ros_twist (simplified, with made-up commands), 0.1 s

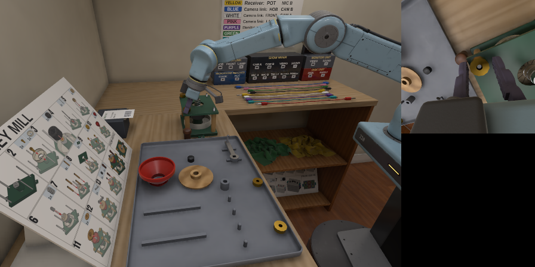R 825 -17 119, 35 1 -94, 3 -100 0, 36. Camera 710 713 451, 8 -86 -50, -100 -9 0

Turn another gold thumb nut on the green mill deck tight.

twist: {linear: {x: -0.020, y: -0.010, z: -0.007}, angular: {x: -0.03, y: 0.01, z: 1.58}}
gripper: {position: 0.036}
